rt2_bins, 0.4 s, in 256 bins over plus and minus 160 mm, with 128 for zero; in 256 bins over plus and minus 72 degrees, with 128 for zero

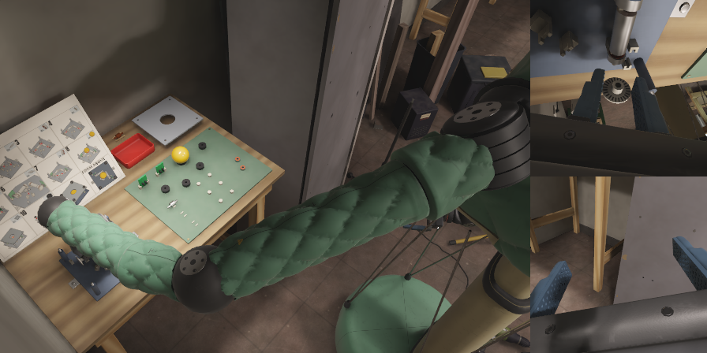R 243 -120 693, 80 58 -14, 59 -73 34, 110. L 654 756 916, -40 -35 -85, 5 -93 36, 31. Base. Camera -17 894 1983, 44 -45 -78, -69 -72 3

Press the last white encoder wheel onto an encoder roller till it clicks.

0 128 128 128 128 128 128 0 129 129 121 130 129 129 190 128 128 128
